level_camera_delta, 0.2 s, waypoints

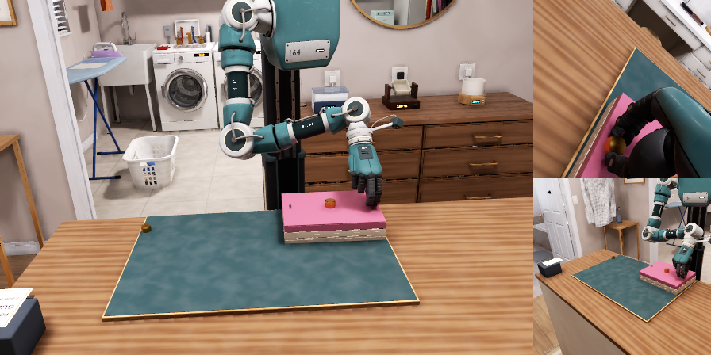R 241 532 1087, 1 100 0, 6 0 -100, 16, tips 17 30 124, 23 62 126, 6 60 125, -10 43 56, -22 42 51. Base. Camera 1495, -2 39 92, 100 4 0

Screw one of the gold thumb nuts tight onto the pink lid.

R502499499499461500503t500499500i500502500m500501500r500500500l501499501 B500500500
